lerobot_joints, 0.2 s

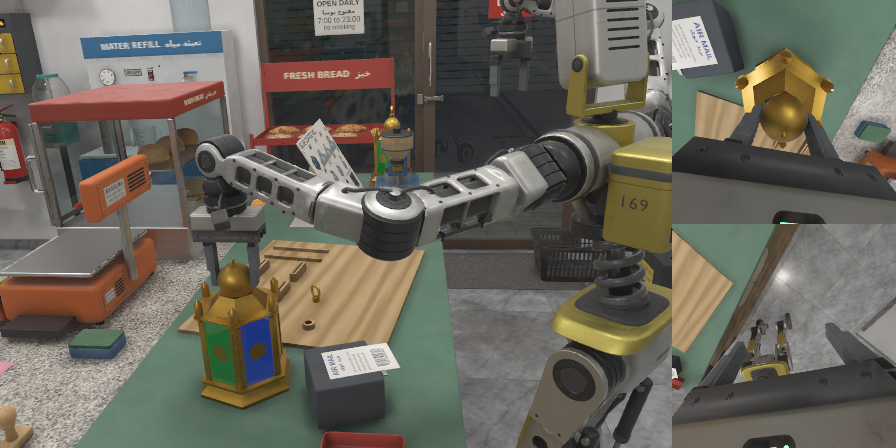R joints 154 37 -126 90 -43 101 -139, 388 -217 416, 0 0 -100, 0 -100 0, 110. L joints 45 86 -26 69 -99 106 112, 337 631 201, 0 0 -100, 75 67 0, 57. Torso joints 465. Base. Camera -445 1040 603, 73 -59 -34, -64 -76 -5
{"right_j1.pos": 154.2, "right_j2.pos": 37.5, "right_j3.pos": -125.7, "right_j4.pos": 89.9, "right_j5.pos": -43.3, "right_j6.pos": 100.9, "right_j7.pos": -138.9, "right_grip.pos": 100, "left_j1.pos": 45.1, "left_j2.pos": 86.3, "left_j3.pos": -26.5, "left_j4.pos": 69.5, "left_j5.pos": -99.4, "left_j6.pos": 106.5, "left_j7.pos": 112.1, "left_grip.pos": 52, "t1.pos": 465.0, "forward.pos": 0.0, "left.pos": 0.0, "turn_left.pos": 0.0}

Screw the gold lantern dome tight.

{"right_j1.pos": 154.1, "right_j2.pos": 37.5, "right_j3.pos": -125.7, "right_j4.pos": 89.9, "right_j5.pos": -43.3, "right_j6.pos": 100.9, "right_j7.pos": -138.9, "right_grip.pos": 100, "left_j1.pos": 45.2, "left_j2.pos": 86.3, "left_j3.pos": -26.5, "left_j4.pos": 69.5, "left_j5.pos": -99.4, "left_j6.pos": 106.5, "left_j7.pos": 109.1, "left_grip.pos": 41, "t1.pos": 465.0, "forward.pos": 0.0, "left.pos": 0.0, "turn_left.pos": 0.0}
